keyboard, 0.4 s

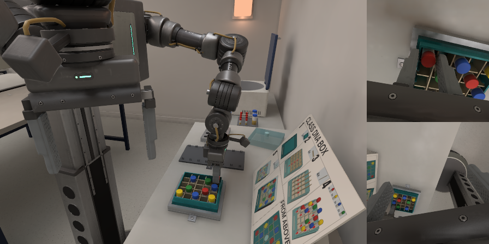R -107 150 248, 0 100 0, -98 0 -22, 110. L 101 471 622, 0 100 0, -27 0 -96, 28. Base. Camera 1391, -1 39 92, 100 3 0

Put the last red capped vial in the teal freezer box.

L> d7 r25 w41
